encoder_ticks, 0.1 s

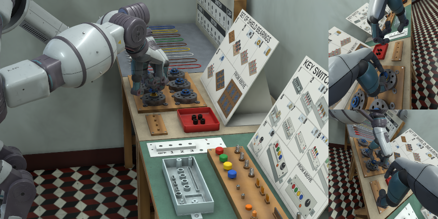R joints -14 67 47 132 82 -64 -7, 482 -437 95, 0 0 -100, 86 51 0, 27, tips 24 25 133, 25 91 135, 9 54 93. L joints 76 0 -59 105 40 -86 8, 555 -309 46, 1 0 -100, -36 93 0, 6, tips 24 -38 133, 27 -74 136, 9 -55 81. Torso joints 388. Base. Camera -85 -1877 707, 36 84 -40, 92 -40 -1
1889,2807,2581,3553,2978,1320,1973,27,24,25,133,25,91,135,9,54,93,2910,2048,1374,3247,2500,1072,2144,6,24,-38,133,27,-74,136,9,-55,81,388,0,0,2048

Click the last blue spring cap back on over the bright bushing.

1889,2807,2581,3554,2977,1320,1974,27,24,25,134,25,90,135,9,54,92,2908,2050,1373,3245,2499,1075,2142,0,25,-43,132,27,-70,134,9,-55,81,388,0,0,2048
